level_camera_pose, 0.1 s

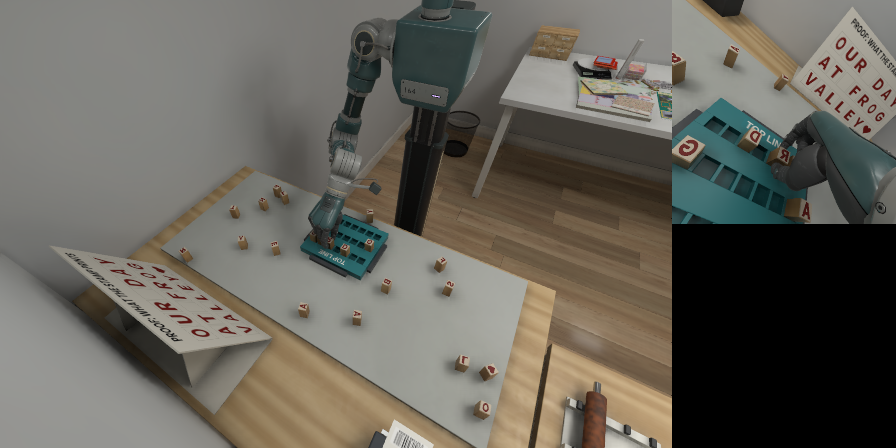R -47 693 566, -5 100 -7, -53 -8 -84, 10, tips 15 30 124, 15 66 125, 7 45 63, -10 43 56, -22 42 51. Base. Camera 1572, -3 74 67, 100 4 0
R488673392495600493447492416010t500500500i500500500m500500500r500500500l500500500 B500500500

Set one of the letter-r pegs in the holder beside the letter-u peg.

R488672392495600493447492416024t500488500i500511500m500499506r500499502l501498503
